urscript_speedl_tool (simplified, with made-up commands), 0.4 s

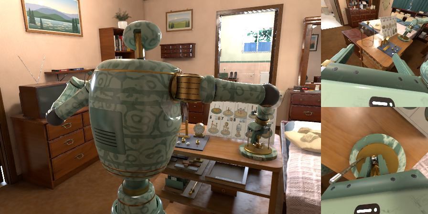R 518 473 1137, -10 96 25, 93 0 36, 21. L -338 205 1385, 92 26 29, 27 11 -96, 110. Base. Camera 537, -1 23 97, 100 2 0

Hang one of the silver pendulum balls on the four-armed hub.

right: speedl(in_tool([-0.005, -0.002, 0.014, 0.00, 0.00, 0.00]), a=5)
right: rq_move(255)
left: speedl(in_tool([0.000, 0.000, 0.000, 0.00, 0.00, 0.00]), a=5)
left: rq_move(0)
set_base([0.000, 0.000, 0.000])
